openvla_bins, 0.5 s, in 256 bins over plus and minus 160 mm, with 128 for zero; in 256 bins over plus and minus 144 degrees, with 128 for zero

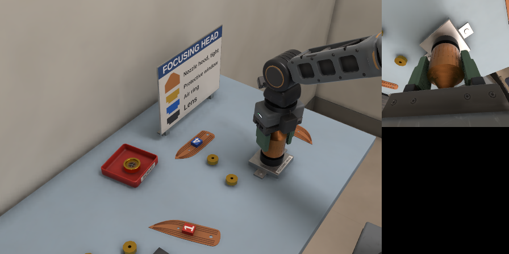R 192 28 1028, -1 76 65, 91 -26 32, 51. Camera 753, 0 -77 -64

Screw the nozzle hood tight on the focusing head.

128 128 128 128 167 161 111
